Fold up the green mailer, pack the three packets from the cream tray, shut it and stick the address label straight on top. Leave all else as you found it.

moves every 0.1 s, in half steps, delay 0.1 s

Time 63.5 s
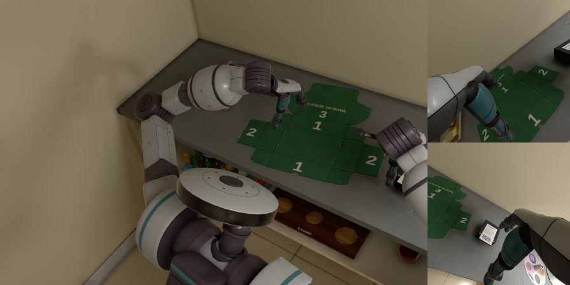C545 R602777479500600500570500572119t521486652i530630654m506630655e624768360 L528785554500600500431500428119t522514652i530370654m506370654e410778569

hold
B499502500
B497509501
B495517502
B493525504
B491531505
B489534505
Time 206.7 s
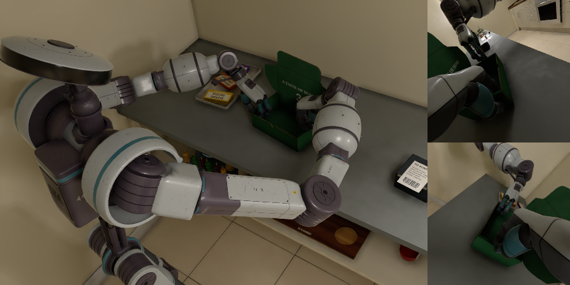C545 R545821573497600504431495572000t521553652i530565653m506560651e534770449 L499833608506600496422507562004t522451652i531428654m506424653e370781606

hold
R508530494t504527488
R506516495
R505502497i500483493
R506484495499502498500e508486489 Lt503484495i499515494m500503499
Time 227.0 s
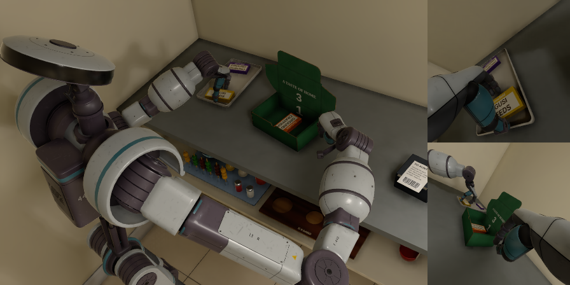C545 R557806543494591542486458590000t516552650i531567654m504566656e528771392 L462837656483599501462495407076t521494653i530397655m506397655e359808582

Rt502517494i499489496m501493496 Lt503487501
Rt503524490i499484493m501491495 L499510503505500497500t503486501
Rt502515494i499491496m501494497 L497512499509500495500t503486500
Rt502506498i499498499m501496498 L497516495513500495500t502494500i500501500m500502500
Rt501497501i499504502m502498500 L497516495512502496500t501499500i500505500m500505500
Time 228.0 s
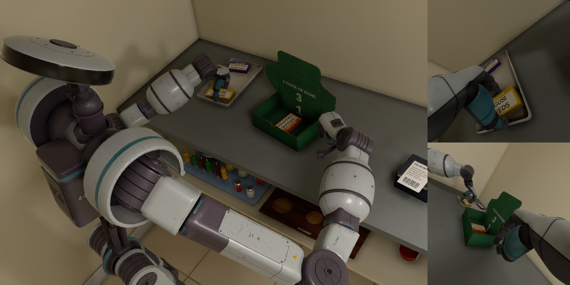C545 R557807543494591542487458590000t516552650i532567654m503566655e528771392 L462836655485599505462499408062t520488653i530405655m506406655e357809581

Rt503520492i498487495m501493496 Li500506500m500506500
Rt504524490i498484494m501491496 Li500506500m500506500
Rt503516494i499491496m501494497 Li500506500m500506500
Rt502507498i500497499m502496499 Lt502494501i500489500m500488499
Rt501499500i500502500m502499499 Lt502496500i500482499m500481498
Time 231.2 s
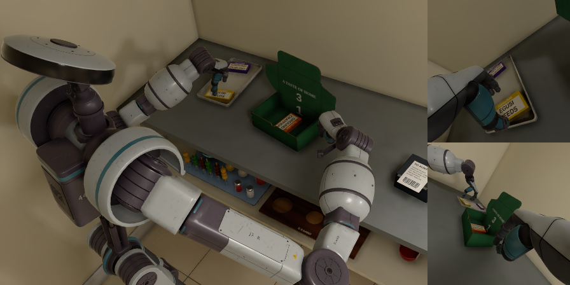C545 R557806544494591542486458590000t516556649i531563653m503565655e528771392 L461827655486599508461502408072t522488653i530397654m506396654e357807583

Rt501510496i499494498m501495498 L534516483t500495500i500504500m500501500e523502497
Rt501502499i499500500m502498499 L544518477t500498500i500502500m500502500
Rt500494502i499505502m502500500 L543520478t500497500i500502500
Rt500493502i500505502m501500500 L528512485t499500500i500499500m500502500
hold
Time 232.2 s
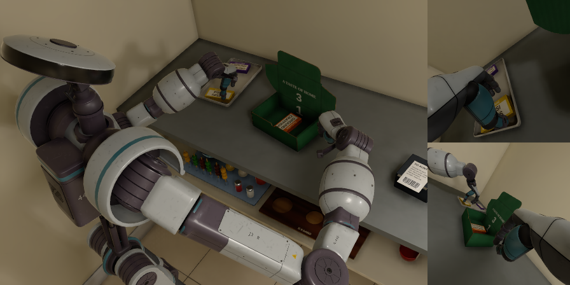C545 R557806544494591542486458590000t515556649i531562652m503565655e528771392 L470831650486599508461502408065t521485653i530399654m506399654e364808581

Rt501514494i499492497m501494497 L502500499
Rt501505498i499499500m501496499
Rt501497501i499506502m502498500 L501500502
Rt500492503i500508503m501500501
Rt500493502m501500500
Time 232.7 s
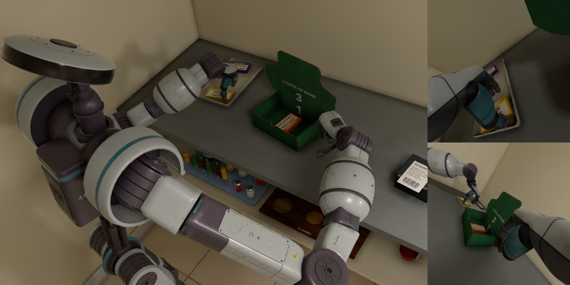C545 R557806544494591542486458590000t515557648i530561652m503566656e528771392 L470831650486599508461502408065t521485653i530399654m506399654e364808581

Ri501505502
L499510498
Rt502510498i500494498m501496498 L498524496
Rt505521493i499487495m501492496 L498534496
Rt505525490i498485493m502490495 L499530498
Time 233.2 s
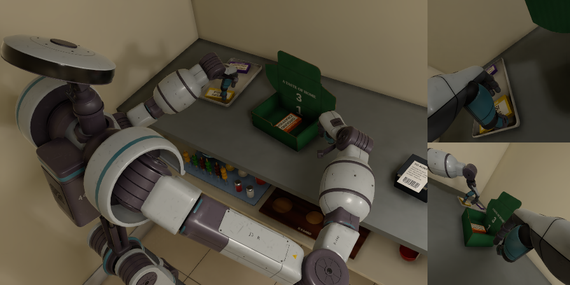C545 R557806543494591542486458590000t516555649i531563653m503566656e528771392 L470834650486599507461502408065t521485653i530399654m506399654e363809580

Rt503515494i499491496m502493496 L500520500
Rt502506498i499497499m502495498 L500516500
Rt501499500i500502501m501498499 L499514498
Rt501494502i500505502m500499500
Rt501494501m500499500 L500502500t501502500
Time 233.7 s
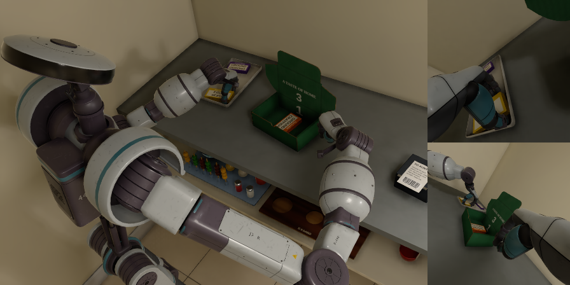C545 R557807543494591542486458590000t516557649i531563654m504566656e528771392 L470838650486599507461502408065t521484653i530399654m506399654e363810579

hold
Ri500501500
Rt501509497i499494497m501496498 Lt501499500i500502500m500502500
Rt503520493i499487494m501493496 L499502498t500496500i500505500m500505500
Rt504524490i499485493m501491495 L498502496t500495500i500505500m500505500
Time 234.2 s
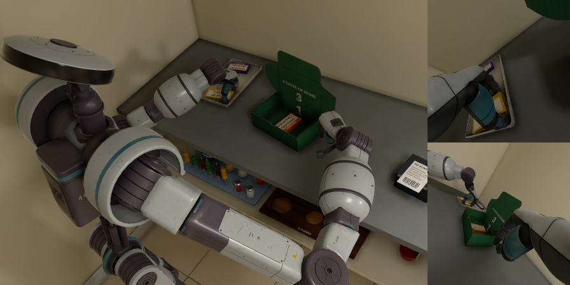C545 R557807543494591542486458590000t517556649i531564653m504565655e528771392 L470838650486599507461501408062t521483653i530401654m506401654e363810579

Rt503516494i499490496m501494497 Li500505500m500505500
Rt502506498i498496499m502497499 Lt501496500i500505500m500505500
Rt501498501i499502501m502499500 Lt501501500i500505500m500505500
Rt500493502i500504501m501501500 Lt501497500i500501500m500500499
Ri500504501 Lt501492499i500502499m500500499
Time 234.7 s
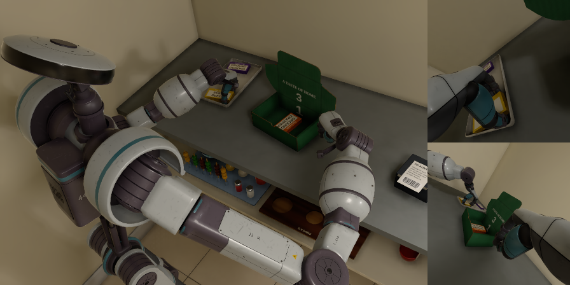C545 R557806544494591542486458590000t517557649i532565654m504566656e528771392 L470838649486599507461501408056t521482653i530406655m506406654e363810579

Lt501487498i500505499m500502499
hold
Ri500499500 L501492502t501488499i500507500m500505500
Rt500508497i499493498m500496499 L501478502i500508499
Rt501519492i499486494m500492496 L500462500m500505499
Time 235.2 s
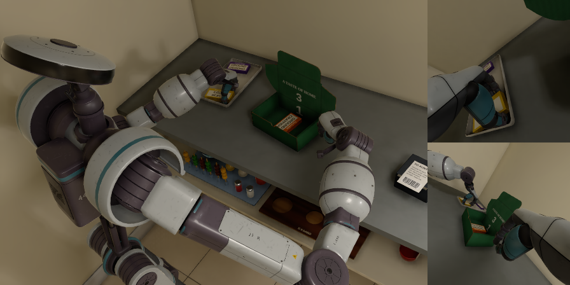C545 R557806544494591542486458590000t517555650i531565654m504565655e528771392 L470836650486599508461502408053t521479653i530406654m506406655e363810579

Rt502521491i499486494m501492496 L500456500
Rt501512495i499493497m501495498 L499456498
Rt501503499i499500500m501498499 L500458500
Rt500495501i499505502m501500500 L500466500
Rt500494501i500505501m501500500
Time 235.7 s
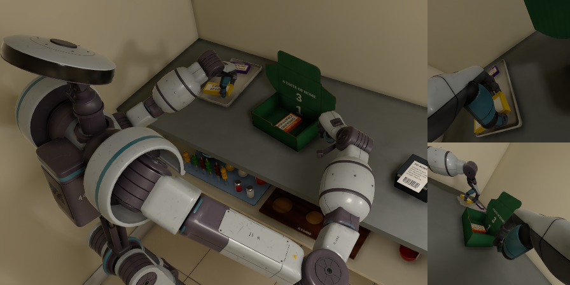C545 R557806544494591542486458590000t516557649i531564653m503566656e528771392 L470826649487599508461502408053t521480653i530407654m506406654e364808582

Rt500495501i500504501 L500496500
Ri500502501
Rt500503499i499497499m500498499
Rt501514495i499489496m500495497
Rt502523490i499484493m501491496
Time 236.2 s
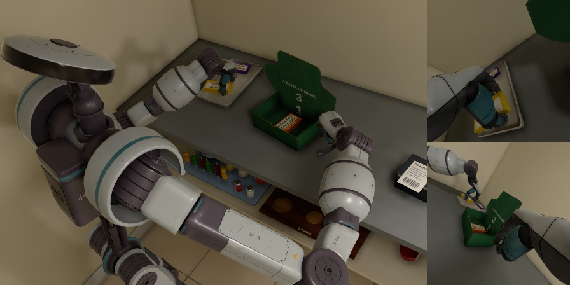C545 R557806544494591542486458590000t517555649i531564653m504565655e528771392 L470826650486599508461502408053t521480653i530407654m506406654e365808582

Rt501516493i499490495m501494497
Rt501507498i499497499m501496499 L497500499
Rt500498501i499503502m501499500 Le496496505
Rt500493502i500506502m501500500
Rm501500500
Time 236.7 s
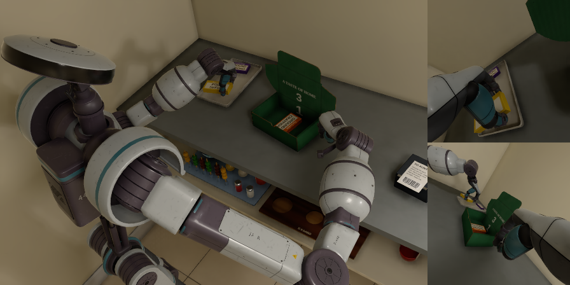C545 R557806544494591542486458590000t516555649i531565654m503566656e528771392 L469826649486599508461502408053t521480653i530407654m506406654e364807582

L500500500
L503494496500502500500
Rt500509497i499494498m500496498 L508464480500520500500
Rt501519492i499487495m501493496 L514436461500540500500
Rt502523489i499484493m501491495 L515432450500556500500
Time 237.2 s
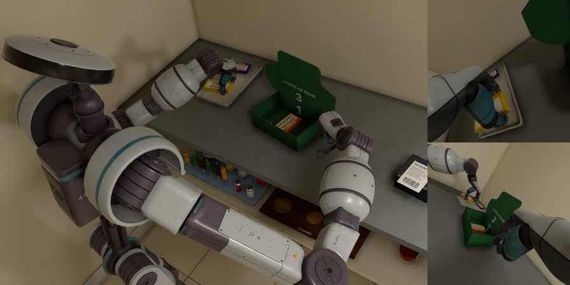C545 R558806544494591542486458590000t516557648i531561652m503565655e528771392 L472818645488599510446502416053t521480653i530407654m506406654e362806584

Rt501515494i499491496m501494497 L515450445500562500500
Rt501505498i499499500m501496499 L514468448500566500500
Rt501497501i499506503m501498500 L514474448500570500500
Rt500492502i500508503m501500500 L512478449498570501500
L512480449497570499500
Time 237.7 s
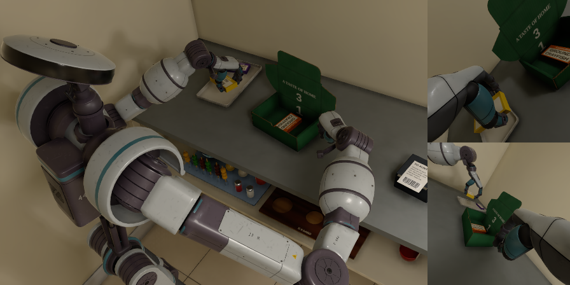C545 R557807544494591542486458590000t515557648i531562653m503566656e528771392 L475811633494599516411502454053t521480653i530407654m506406654e352801590

L520480447497570499500
L530482444497570499500
Rt502509497i499494497m501496498 L547488438498570501500
Rt504520493i499487494m502492496 L564496431498568501500
Rt504524490i499485493m502490495 L579498426497568499500
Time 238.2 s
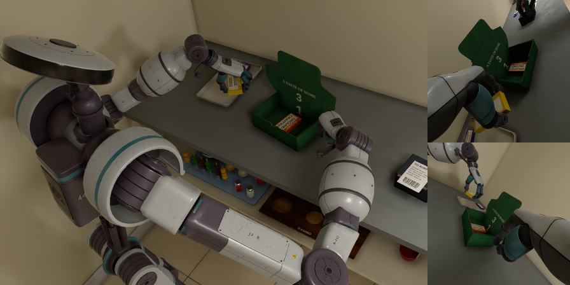C545 R557806544494591542486458590000t516557649i531562652m504565655e528771392 L486807616504599516401501517053t521480653i530407654m506406654e354795596

Rt503516494i499491496m501493496 L585500425497568499500
Rt502507498i499497499m501495498 L587502424497564499500
Rt501499500i499503501m501498499 L588506421498558501500
Rt501494502i500505502m501500500 L587510419500548500500
Ri500504502 L588514421499540498500
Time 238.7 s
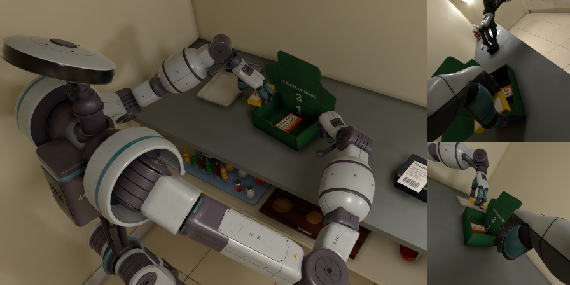C545 R557807544494591542486458590000t516556649i531564653m504567656e528771392 L505808599510599512419501559053t521480653i530407654m506406654e377792597

L580516425499532498500
Rm500499500 L570514435500528500500
Rt500503499i500497499m500497499 L542508460500518500500
Rt501514495i499490496m501494498 L517504485
Rt502524489i499484492m501491495 L500500500
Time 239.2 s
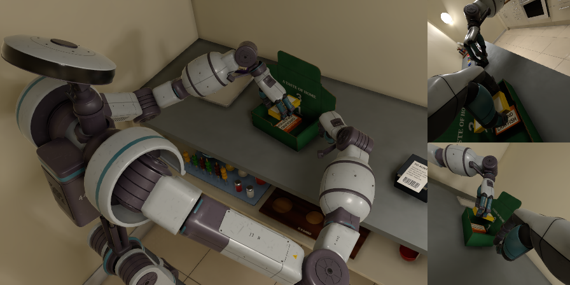C545 R558807543494591542487458590000t517555650i531564654m504565655e528771392 L519811586512599509433501574053t521480653i530407654m506406654e392791593

Rt501517493i499489495m501493497
Rt501507497i499496498m501496498
Rt501499500i499503501m501498499
Rt501494502i500506502m501500500 L500506500
L502534504
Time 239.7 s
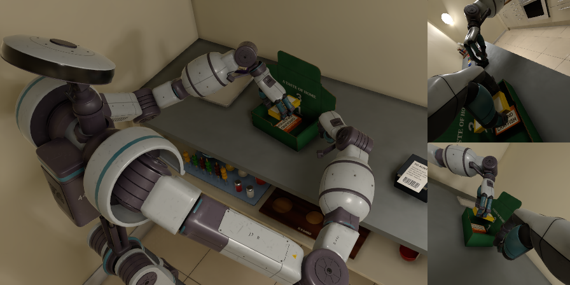C545 R558807543494591542486458590000t516555649i531565653m503566656e528771392 L519812586513599509432502574053t521480653i530407654m506406654e392791593

Rt500495501 L503566505t500488498i500506499
Ri500501501 L505586504
Rt500503499i500497499m500498499 L507578505
Rt501514495i499490496m500494497 L505560504
Rt502524490i499484493m501491496 L502542504
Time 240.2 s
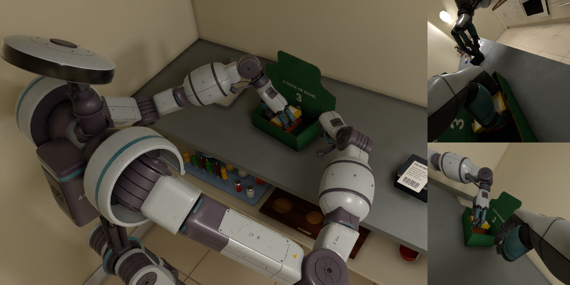C545 R558807544494591542486458590000t516556649i531563653m503565655e528771392 L520830587512599509432502574053t521480653i530406654m506406654e390796589

Rt501516493i499490496m501494497 L500526500
Rt501507498i499497499m501496499 L500518500
Rt501498501i499504502m501498500 L500510500
Rt500493502i500507502m501500500
Rm501500500
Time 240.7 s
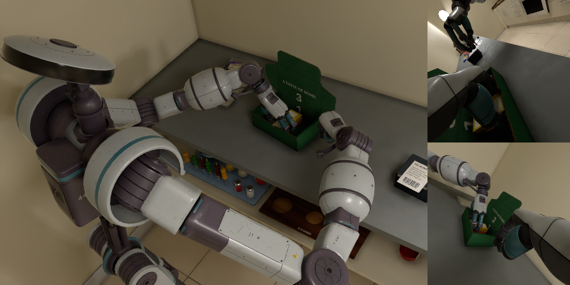C545 R557806544494591542486458590000t515557649i531563653m503566656e528771392 L520833587513599509432502574053t521480653i530406654m506406654e390797588

hold
hold
Rt500508497i499494498m501496498 Lt500494500i500503500m500502500
Rt501519492i499487495m501493496 Lt501500500i500501500m500501500
Rt502523489i499484493m501491495 Lt500501500i500499500m500499500
Rt502515494i499491496m501494497
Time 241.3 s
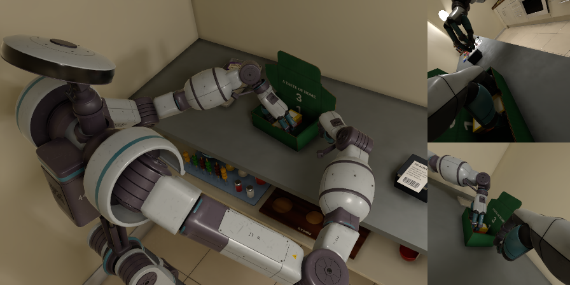C545 R557807544494591542486458590000t515558648i531561652m503566655e528771392 L520833587513599509432502574055t521481653i530406654m506406655e390797588

Rt501505498i499500500m501496499 Lt500500499i500499500m500499500
Rt500497501i499506503m502498500 Lt500501500i500499500m500498500
Rt500492502i500508503m501499500 Lt500504500i500495500m500495500
Rm501499500 Lt500506500i500493500m500493500
Ri501506502 Lt500504500
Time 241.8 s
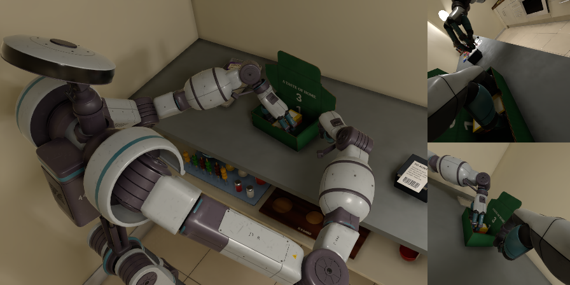C545 R557806544494591542486458590000t515556649i531563653m503566656e528771392 L520833587513599509432502574062t521484653i530402654m506401655e390797588

hold
Rt500508497i500494498m500496498
Rt501519492i499487494m501493496 Lt501499500
Rt502523490i498484493m501491495
Rt502514495i499493497m501494497
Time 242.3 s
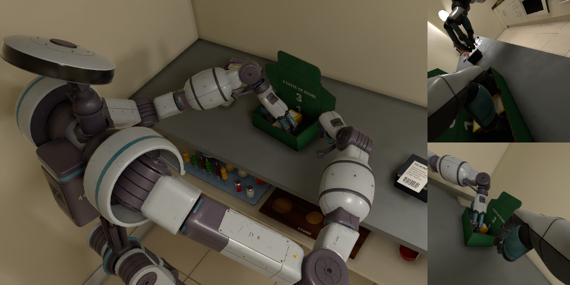C545 R557807544494591542486458590000t515559647i531558651m502566656e528771392 L520833587513599509432502574068t521486653i530398654m506397654e390797588

Rt501505498i499500500m502496498
Rt501498501i500506503m502498500
Rt500493502i500508503m501500500 L498480501
L494444501
Ri501505502 L488414511500498500500
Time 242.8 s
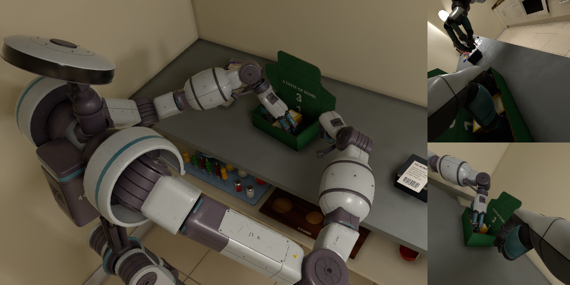C545 R557807544494591542486458590000t515556649i530564653m503567656e528771392 L520831587512599509432502574068t522486653i530398654m506397654e390796589

Rt500497501 L478408523500494500500
Rt501508497i500494497m501496498 L464426539500484500500t500496500i500504500m500504500
Rt502519493i499486494m501492497 L448454556498470501500t500497500i500502500m500501500
Rt502523490i498485493m501491496 L436478571498460501500t500493500i500504500m500502500e428510513
Rt501514494i499492497m501493497 L429492580500452500500t500499500i500502500m500502500
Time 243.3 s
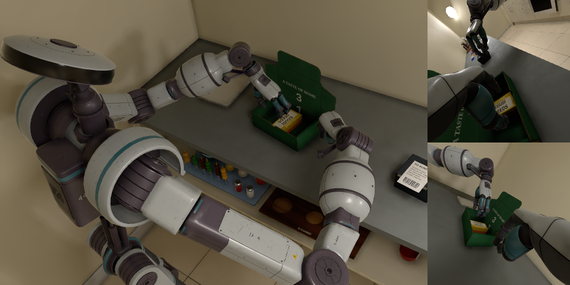C545 R557807543494591542487458590000t515559648i531560652m502566656e528771392 L511813596511599511422502563063t522483653i530400654m506399655e380793595

Rt501504498i499500500m502495498 L427496581500450500500t500497500i500503500
Rt500498501i500505502m502498499 L426498583500448500500t500501500i499500500
Rt500493502i500508503m501500500 L426498583500450500500
L425500581502450499500i500499500
Rt500494502i501505502 L429498584502450499500
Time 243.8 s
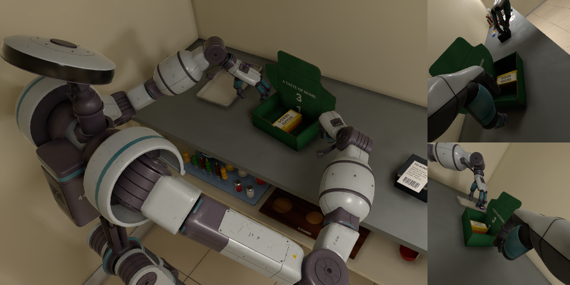C545 R557806543494591542486458590000t515557649i530563653m503567656e528771392 L493812617506599514403502525059t522482653i529402654m506401655e360794597

L434500586500448500500
Rt501508497i500494497m501496498 L450502591500448500500
Rt503520493i499487495m502492496 L469506597501450502500
Rt504524490i498485493m502490495 L485510602501452502500
Rt503514494i499492496m501493496 L495508608503450501500
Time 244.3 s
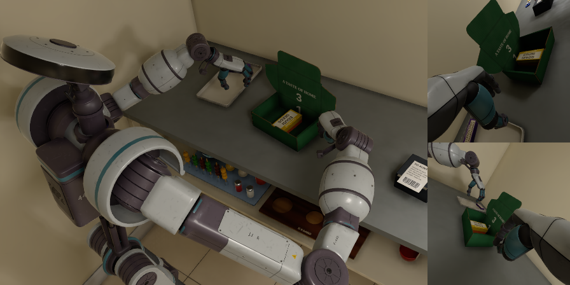C545 R557806543494591542486458590000t515559648i531560652m503566656e528771392 L480813640499599515402502481060t522482653i530402654m506401655e353794597

Rt502505498i499500500m501495498 L498512609503450501500
Rt502498500i500505502m502497499 L498510609503450501500
Rt501493502i500507503m502499500 L498508609503450501500
Rm501499500 L498510609502450499500
Ri501505502 L499510611503452501500
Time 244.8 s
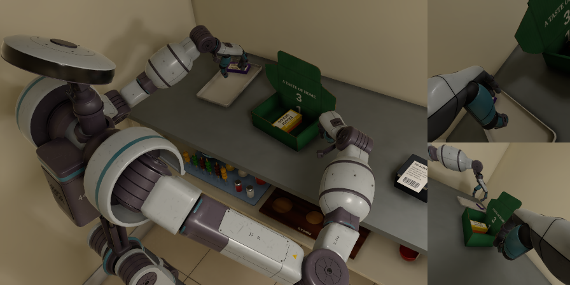C545 R557806543494591542486458590000t515555649i531565654m503567656e528771392 L478815670492599512422501438060t522482653i530402654m506401655e364792598

Rt500497501 L499512611503452501500
Rt500503499i500498499m500498499 L499510611503450501500
Rt501514495i499490496m501494497 L498510609503450501500
Rt502523490i498484493m501491495 L498508593503458501500
Rt502519492i499488495m501492496 L500506565503472501500
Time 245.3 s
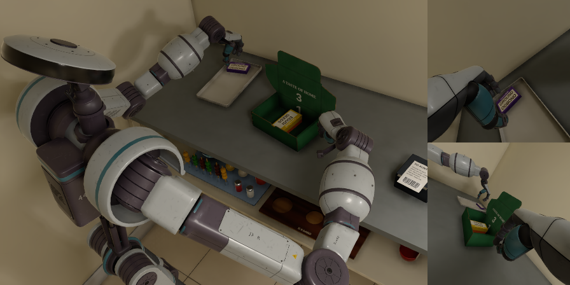C545 R557806544494591542486458590000t516557649i531562653m503566656e528771392 L478818695488599508451501413060t522482653i530402654m506401655e382785601

Rt502510496i499495498m502495498 L501504533503484501500
Rt501502499i500502501m502497499 L502500512
Rt500495501i500507502m501499500
Rt500493502i500507502m501500500
hold
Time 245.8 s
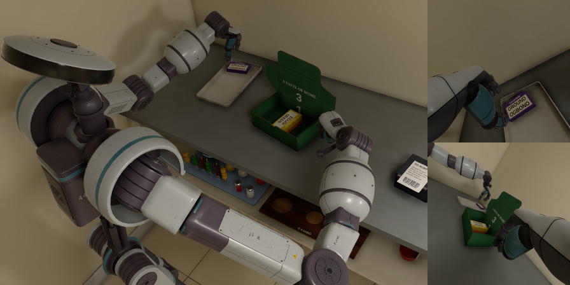C545 R557806543494591542486458590000t515557649i531562653m503567656e528771392 L477818701487599508460502408060t522482653i530402654m506401655e385783602

hold
Rt500503499i500497499m500498499
Rt501514494i499490496m500494497 L502520499t500501500
Rt502523489i499484493m501491495 L504556498500496500500
Rt502519492i499488495m501492497 L504582495
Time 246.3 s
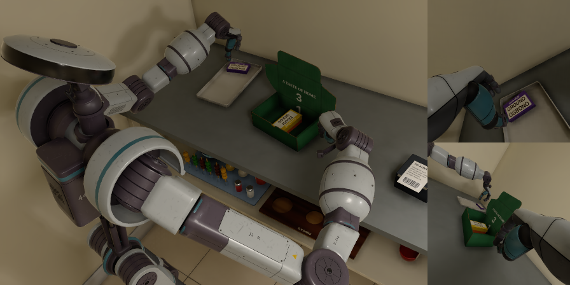C545 R557806543494591542486458590000t515558648i531560652m502566655e528771392 L478823701486599508460502408060t522482653i530402654m506401655e386784601

Rt502509496i499496498m502495498 L504576495500496500500
Rt501501500i500504502m502497499 L502554499
Rt500494502i500507503m501499500 L500534500
Rt500493502i501508503 L500524500
Rm500499500 L500520500
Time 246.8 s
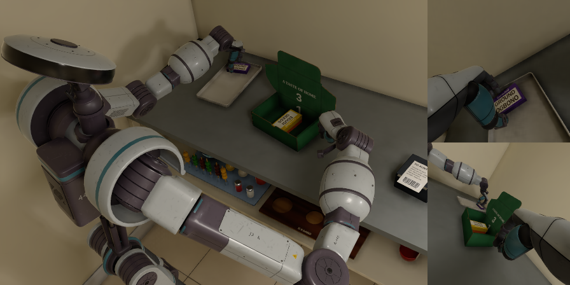C545 R557806543494591542486458590000t515555649i531565654m502567656e528771392 L478836700486599507462502408061t522482653i530401654m506401655e387787598

L500518500
Rt500502499i500498499m501498499
Rt501514495i499490496m501494497
Rt502523490i498484493m501491495
Rt502519492i499488495m501492496
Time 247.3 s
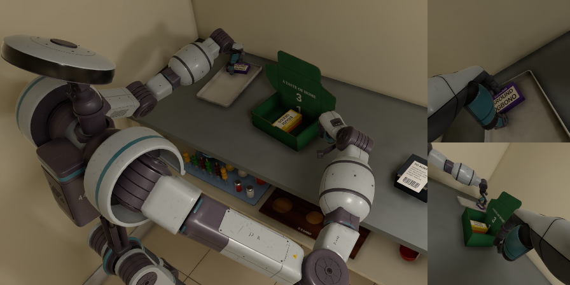C545 R557806544494591542486458590000t515559648i531560652m502566656e528771392 L478838700486599507462502408061t522483653i530401654m506401655e388787598

Rt501509497i499496499m502495498 Lt500498500i500502500m500502500
Rt501501500i500503502m502497499 L501500502t500495500i500505500m500505500
Rt500494502i500507503m501499500 L502500504m500505500
Rt500493502i501507502m501499500 Lt500496500i500505500m500505500
Lt500501500i500500501m500501500
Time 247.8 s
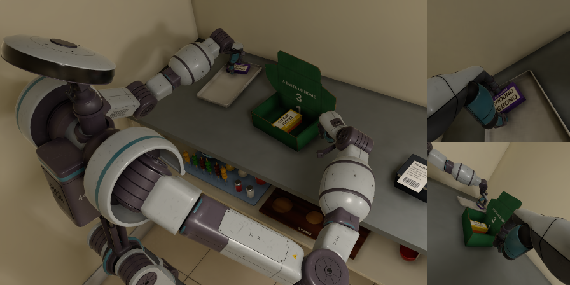C545 R557806544494591542486458590000t515555649i531565654m503567657e528771392 L479838701486599507462502408053t522480653i530406655m506406655e388787598

Ri500503501 Lt500496500i500502500
Lt500492499i500504499m500501499
Rt500509497i499494498m500496498 L501500502t500490499i500505499m500502499
Rt502519492i499487494m501493496 Lm500503499
Rt502523489i499485492m501491495 Lt501491499i500506499m500504499
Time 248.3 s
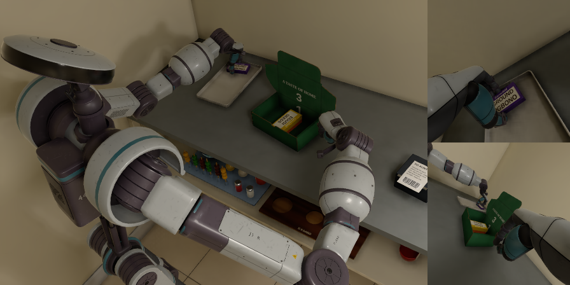C545 R557806544494591542486458590000t515557649i531562653m502566656e528771392 L479838701486599507462502408052t521478653i530406655m506406654e388787598

Rt502513494i499493496m501494497 L500484496
Rt501504499i499501501m502496499 L497454490500502500500
Rt500497501i500507503m502498499 L494426476500506500500
Rt500492503i500508504m501499500 L489414456500510500500
Ri501507503 L491422435500516500500
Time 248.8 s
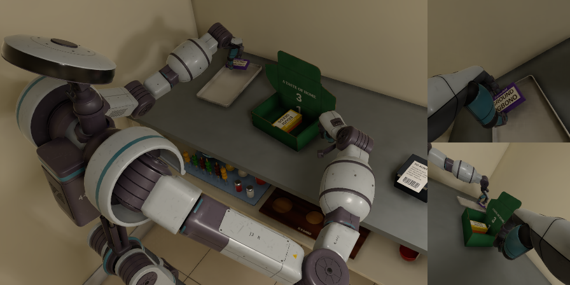C545 R558806544494591542486458590000t514558648i530561652m502567657e528771392 L478826697487599508459502409051t522478653i530407654m506407654e383788599

L499434420500524500500
Rt500497501 L516448409498532501500
Rt500503499i499498499m501498499 L531464399498540501500e466514495
Rt501514494i499490496m501494497 L542476393498544501500
Rt502524489i499484493m501491495 L541480391498546501500
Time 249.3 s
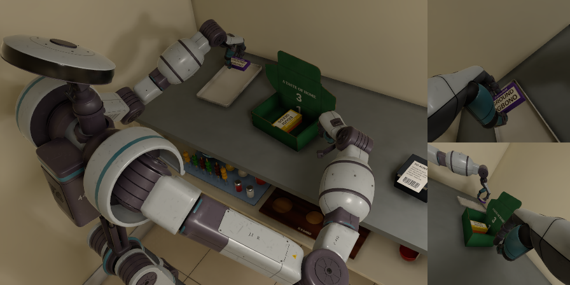C545 R557806544494591542486458590000t514557649i531561653m502566656e528771392 L483813671490599513432503427051t522478653i530407654m506407654e373793597

Rt502519491i499488494m501492496 L532480391498550501500
Rt502509496i499497499m502495498 L516480391498554501500
Rt501501500i499505502m502496499 L497484389498560501500
Rt500494502i500509503m501498500 L481486388496564502500
Rt500492502i501509503m501499500 L483486392496566502500
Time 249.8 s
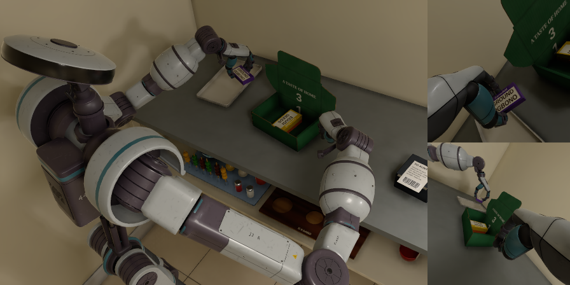C545 R557807544494591542486458590000t514559648i530559651m502567657e528771392 L485809647496599517407502462051t522478653i530407654m506407654e362795596

L500488399496564500500
L530494406496558500500
Rt500503500i500498500m500498499 L561498417496552502500
Rt503515495i499490496m501494496 L582500424498548501500
Rt504524490i499484493m502490495 L591502428498548501500
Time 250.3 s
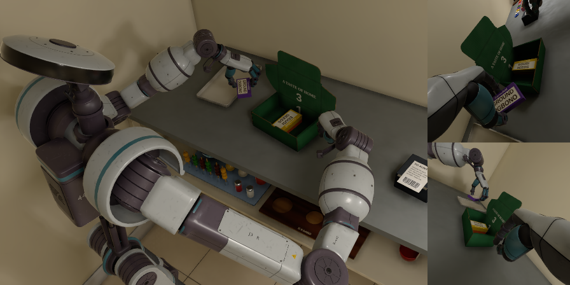C545 R557806543494591542486458590000t515556649i531563653m502566656e528771392 L493807625503599516400502510051t522478653i530407654m506407654e364793597

Rt503519492i499488495m502492496 L594504429497546499500
Rt502510496i499496498m502494497 L593504432497542499500
Rt501501500i499504502m501497499 L593508432497538499500
Rt500494502i499507503m501499500 L595514431500536500500
Rt500493502i500507503m501499500 L591516437500532500500
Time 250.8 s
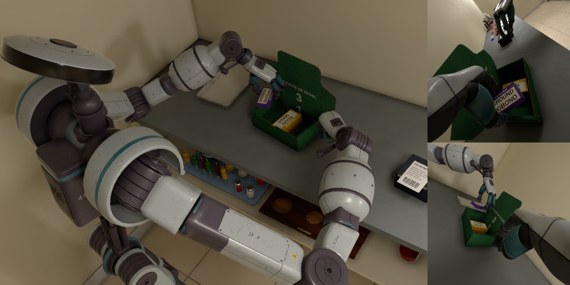C545 R557806544494591542486458590000t515559648i531561653m502567657e528771392 L517809607508599513410502544051t522478653i530407654m506407654e386790595

L582516444500528500500
L557510462499520498500
L527504479
hold
Rt500508497i499494497m500496498
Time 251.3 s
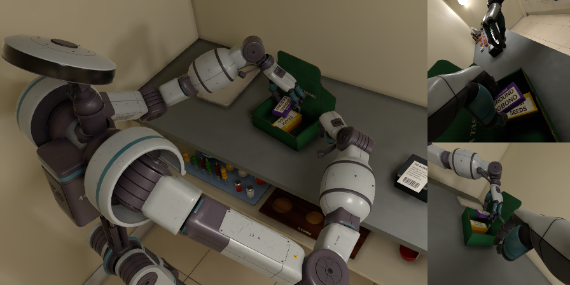C545 R558807543494591542486458590000t516554650i531566655m503566656e528771392 L529811598510599512418502557051t522478653i530407654m506407654e398788592

Rt501519492i499487494m501492496
R499496503498504501500i499485493 L501506502
R493472517494516501500t502508495i500496497m501498498 L505528504
R484442535489528501500t500486501i500513502m500510501e520478517 L505554506
R476420550487536500500t498472503i500523504m501519501e512506541 L505568509
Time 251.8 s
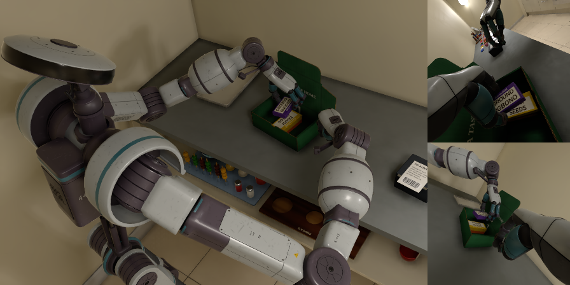C545 R556799548498593538498462593000t515553648i531566652m502571656e530768393 L530818599510599512418502557051t522478653i530407654m506407654e398790591

R475412556483542502500t497471504i501518504m500517501e505530567 L503570510
R478406561483546502500t502483503i500514502m501511500e510526589 L505556509
R482404566482548500500t504494501m502504499e520510609 L504542503
R485414571483546502500t505499501i499504500m502501499 L502532499
R491424583484544504500i499501500
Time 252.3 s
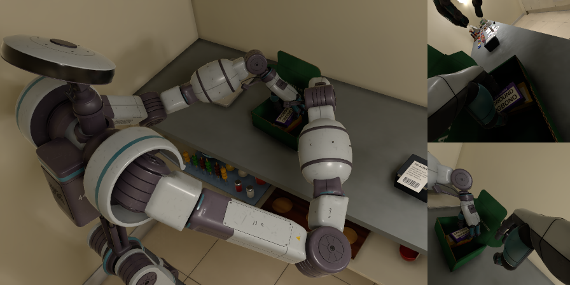C545 R551779561507597524531475592035t517530652i531584655m504586656e534772416 L531828600511599511418502557051t521479653i530407654m506407654e398793588

R500436597483542506500t502501501m501499499
R504448608483540506500t502501501
R508450611484538508500
R508450611484538508500
R508460599486534507500t501501500
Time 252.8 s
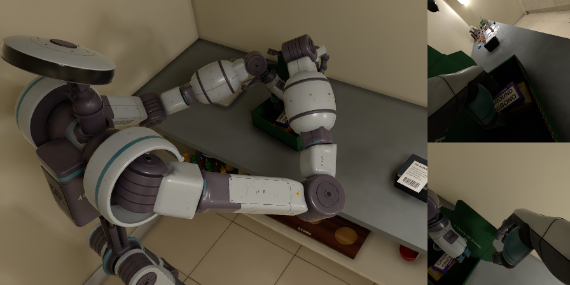C545 R552764588504600508564491576033t519531653i530584655m505585655e536765456 L531829600511599511418503557051t521479653i530406654m506407654e398793588

R505478580489526506500
R504506552493518504500
R501528524t501500501
R501544506
R502550499t501500500
